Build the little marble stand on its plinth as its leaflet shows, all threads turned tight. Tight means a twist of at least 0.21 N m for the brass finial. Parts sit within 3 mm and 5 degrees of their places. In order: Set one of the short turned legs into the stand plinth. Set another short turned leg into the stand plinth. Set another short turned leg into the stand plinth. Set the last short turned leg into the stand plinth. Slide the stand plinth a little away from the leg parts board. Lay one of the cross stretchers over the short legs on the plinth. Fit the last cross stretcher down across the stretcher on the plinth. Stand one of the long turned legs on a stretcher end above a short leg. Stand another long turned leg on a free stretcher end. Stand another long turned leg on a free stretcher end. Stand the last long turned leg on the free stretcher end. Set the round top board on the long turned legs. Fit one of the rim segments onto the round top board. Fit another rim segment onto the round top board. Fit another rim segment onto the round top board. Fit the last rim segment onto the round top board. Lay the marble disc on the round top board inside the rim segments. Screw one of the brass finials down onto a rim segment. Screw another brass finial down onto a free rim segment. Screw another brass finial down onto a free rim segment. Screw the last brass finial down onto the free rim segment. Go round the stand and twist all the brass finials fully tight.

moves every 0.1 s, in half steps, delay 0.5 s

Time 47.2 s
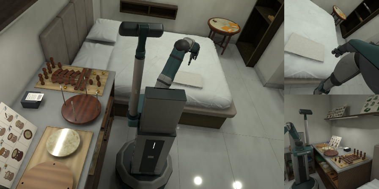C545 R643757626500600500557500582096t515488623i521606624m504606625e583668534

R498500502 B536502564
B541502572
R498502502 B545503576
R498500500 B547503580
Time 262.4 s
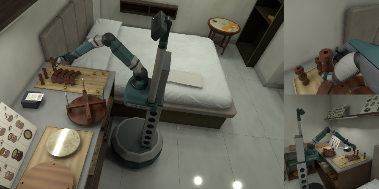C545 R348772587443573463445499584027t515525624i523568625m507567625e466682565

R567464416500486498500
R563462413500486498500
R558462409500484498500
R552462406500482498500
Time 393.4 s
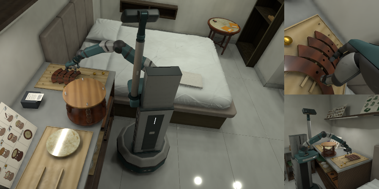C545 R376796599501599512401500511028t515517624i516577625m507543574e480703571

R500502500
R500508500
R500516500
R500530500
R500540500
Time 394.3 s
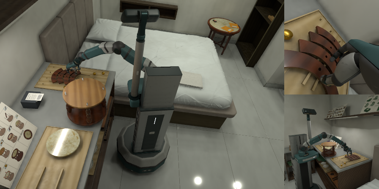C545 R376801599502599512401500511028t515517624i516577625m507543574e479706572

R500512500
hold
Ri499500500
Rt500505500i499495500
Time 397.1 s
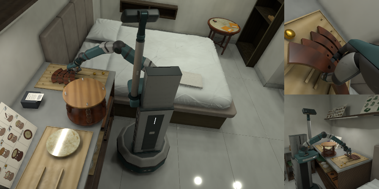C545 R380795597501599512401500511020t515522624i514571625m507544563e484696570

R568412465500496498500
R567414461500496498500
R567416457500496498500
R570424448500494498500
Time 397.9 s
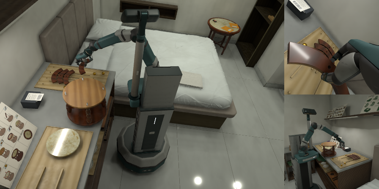C545 R407758583500599513400499506020t515522624i514571625m507544563e517667559

R563480403500480498500
R561488399500478498500
R561492397500476498500
R560492395500476498500
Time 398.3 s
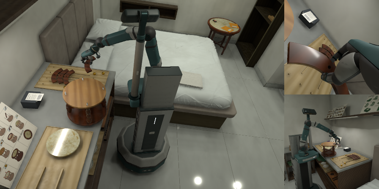C545 R422745570499599513400499499020t515522624i514571625m507544563e535660554

R560492393498474498500
R560492393498472498500
R559492397498472498500
R554492408498474498500
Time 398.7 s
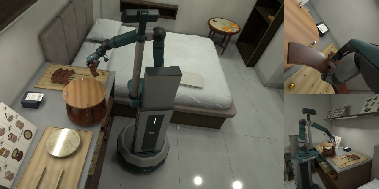C545 R435742551497599513401499484020t515522624i514571625m507544563e549659551

R546494421498478498500
R532496441498484498500t501529490m500501500
R521498461500490498500
R511500478
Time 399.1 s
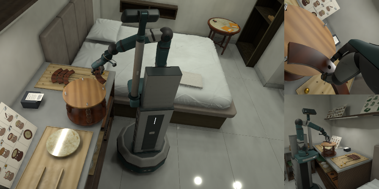C545 R448740531495599512406500466020t515522624i514571625m507544563e559659552

R505500489500498500500
hold
hold
hold
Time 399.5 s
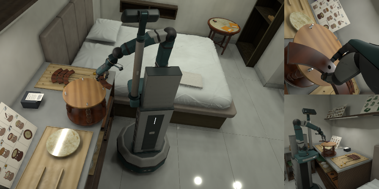C545 R456739518494599511411500454020t515522624i514571625m507545563e563659554

hold
R502508500
R502520502
R503534504
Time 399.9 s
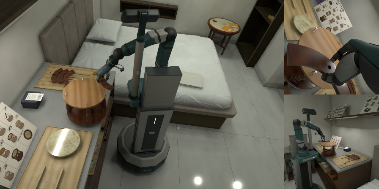C545 R457739516494599511412500452021t514522624i514571625m507545563e563659555

R503542504
R502540502
R500528500
R500514500
hold
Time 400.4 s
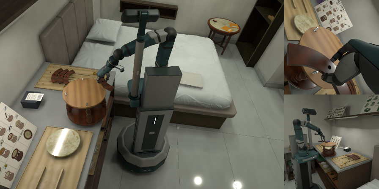C545 R457743516494599511412500452021t514522624i514571625m507545563e562659554

hold
hold
R500500500
R502502498
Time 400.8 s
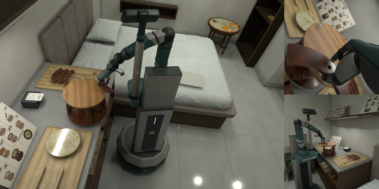C545 R457749516494599511412500452021t514522624i514571625m507545563e559659553

R502504498
R500504500
R500506500
R500510500
R502510500
R500510500
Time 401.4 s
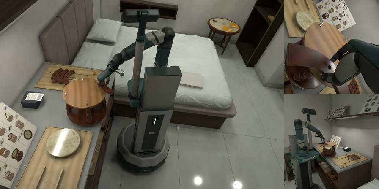C545 R457750516494599511412500452021t514522624i514571625m507545563e559659553

R500510500
R500510500
R500510500
R500510500
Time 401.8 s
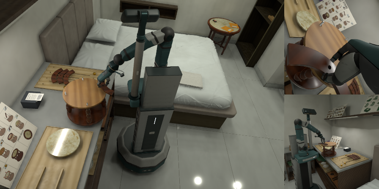C545 R457751516494599511412500452021t514522624i514571625m507545563e558659553

R500510500
R500508500
R502508500
R502510500
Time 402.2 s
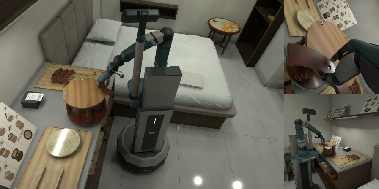C545 R457754516494599511412500452021t514522624i514571625m507545563e557659553

hold
hold
hold
Rt502515497i503485497
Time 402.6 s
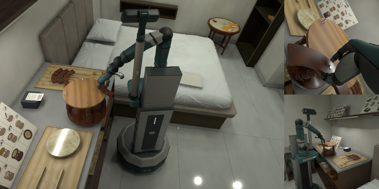C545 R457756516494599511412500452021t514522624i514571625m507545563e556659552

Rt500499500i500499500
Rt500498500i500502500
Rt500496500i500504500
Rt500493500i500509500m500499503
Rt501493500i501509500m500499507
Rt501496500i501509500m500498507
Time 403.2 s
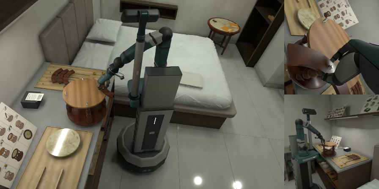C545 R457757516494599511412500452022t514521624i515572625m507545563e556659552

Rm500499507
R500496500t500501500m499500505
R500486500t500501500
R503474504499502496500i500498500
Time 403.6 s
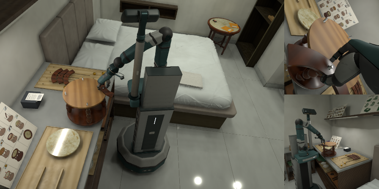C545 R457757516494599511412500452032t514514624i515579625m507544566e556659552

R508462511501506492500i500496500m500500501
R515464520500512484500
R522476529501516476500
R525488535502520471500
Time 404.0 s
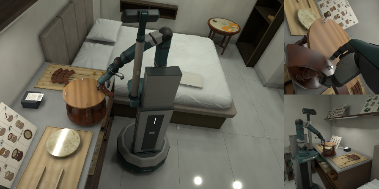C545 R457755516494599511412500452035t515514624i515584625m506543573e556659552

R525492537502522469500
R525492537502524469500
R525492539502522469500
R523504535502520473500
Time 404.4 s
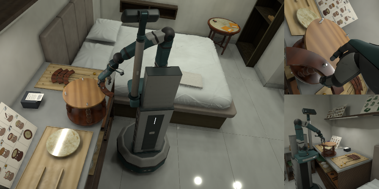C545 R461749521508599511409512461032t515514624i515580625m506543574e560659553

R514520526501516480500
R508530517500510488500
R501530508501504494500
R495520505
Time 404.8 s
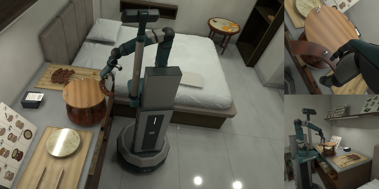C545 R468747528531595509408532476032t515514624i515580625m506543574e559659553

R486510502500500500500
R472502500
R455500498500502500500
R444500489500500500500
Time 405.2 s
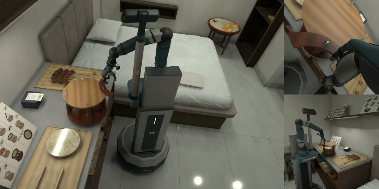C545 R469753530539592508410539482032t515514624i515580625m506543574e555659552

R441500480
R445500469500494502500
R450500460500492502500
R457500451500490502500
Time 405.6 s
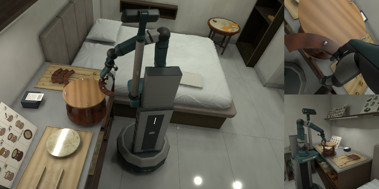C545 R464753530539592507410539483032t515514624i515579625m506543574e549659550

R464500446500488500500
R474500441500488500500
R487500435500486502500
R505500435498486502500
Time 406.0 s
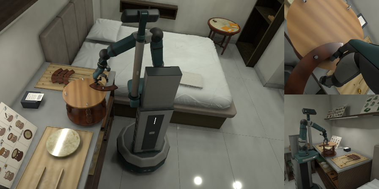C545 R452753525538592509410539480032t515514624i515579625m506543574e537660548

R524500440500484502500
R536500451500486500500
R532498467500490500500
R520500481
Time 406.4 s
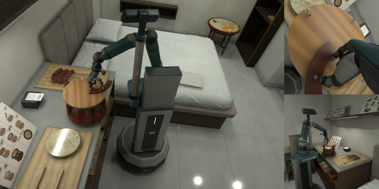C545 R446753513538592512413540471032t515514624i515579625m506543574e530662544

R509500493
hold
hold
R507500505
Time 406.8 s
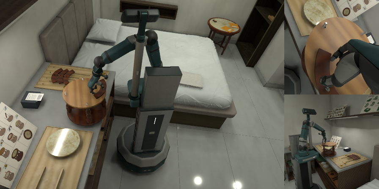C545 R452753503536592516416539463032t515514624i515579625m506543574e532662542

R514500512
R518498516500502500500
R518500512
R515500506
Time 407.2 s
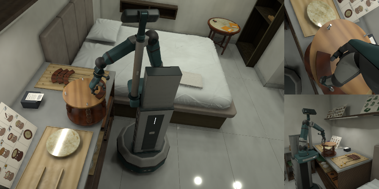C545 R453753503536592516416539463032t515514624i515580625m506543574e532661542

R515500504
hold
hold
hold
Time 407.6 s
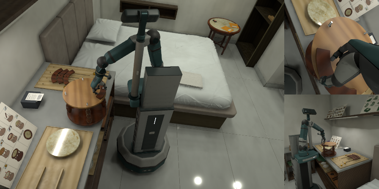C545 R456753505536592515415539463032t515514624i515580625m506543574e535661544

R494494501
R488484504500502500500
R477468509500504500500t500505500i500494500
R464456519500506502500t501503500i500497500
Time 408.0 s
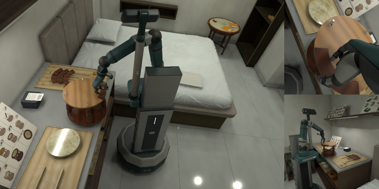C545 R458753505536592515416539463032t515514624i515580625m506543574e537660544

R438462537499512504500t501508499i501492499m500500499
R416480552499516506500t500499500i500501500m500500501
R401494562499516506500t500499500
R400498564499516508500m500500501
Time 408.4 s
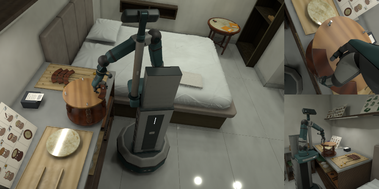C545 R455750506536592515415539464031t515515624i515579625m506543574e536660544

R402502568499516510500
R405508571499514510500
R407520575501512510500
R414528578501512510500
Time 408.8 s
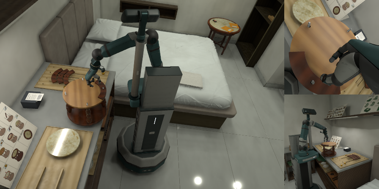C545 R439745515534593511411536473027t515518624i516576625m506543574e529662544

R420538581502512512500
R429546584502512512500
R435554586502512512500
R439558585502510512500
